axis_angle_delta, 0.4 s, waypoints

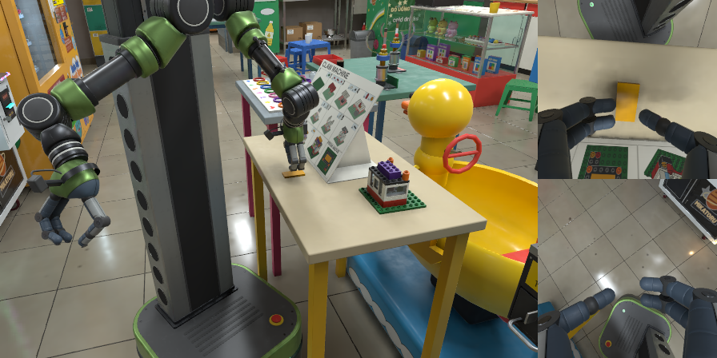R 188 -381 120, 25 -34 -91, -86 -51 -4, 30, tips 0 -24 130, 12 23 131, -12 23 131. L 110 258 27, 0 0 -100, -88 48 0, 27, tips 0 23 129, 12 -22 130, -12 -22 130. Base. Camera 861 -494 542, -67 58 -46, 67 74 -3

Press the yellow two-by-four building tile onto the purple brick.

right position: 0.0 0.0 0.0; gripper: 3.0; thumb: 0.0 0.0 0.0; index: 0.0 0.0 0.0; middle: 0.0 0.0 0.0
left position: 0.3 0.0 -2.4; gripper: 2.7; thumb: 0.0 0.0 0.0; index: 0.0 0.0 0.0; middle: 0.0 0.0 0.0
base: 0.0 0.0 0.0
